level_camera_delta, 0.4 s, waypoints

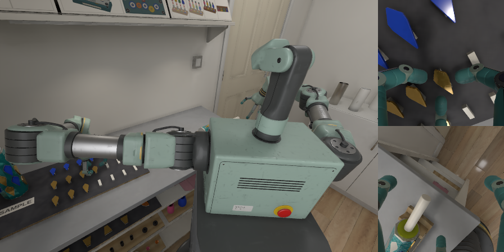R 441 523 1046, -23 93 30, 56 38 -73, 138, tips 0 -77 146, 66 38 147, -66 38 147. L -421 635 586, 0 100 0, 84 0 54, 43, tips 0 30 132, 25 -15 133, -25 -15 133. Base. Camera 659, 3 54 84, 100 -5 0

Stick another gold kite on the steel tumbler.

R500500500500500500501t500499501i500500500m500501500 L500506500499499501489t500494501i495503500m505503500 B500500500
